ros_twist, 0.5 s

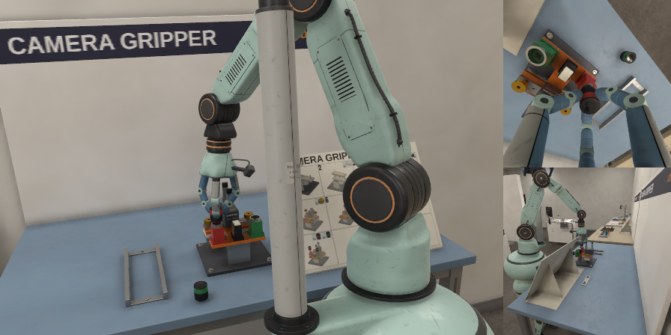R 335 238 163, -4 9 -100, -17 98 9, 25, tips 0 -16 146, 19 11 145, -20 11 145. Base. Camera -625 420 574, 92 -26 -30, -29 -96 -4

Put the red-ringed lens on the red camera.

twist: {linear: {x: 0.000, y: 0.000, z: -0.011}, angular: {x: 0.00, y: 0.00, z: 0.00}}
gripper: {position: 0.010}
thumb: {thumb_x: 0.001, thumb_y: -0.003, thumb_z: 0.002}
index: {index_x: 0.008, index_y: 0.003, index_z: 0.004}
middle: {middle_x: -0.007, middle_y: 0.004, middle_z: 0.004}
cmd_vel: {linear: {x: 0.000, y: 0.000}, angular: {z: 0.000}}
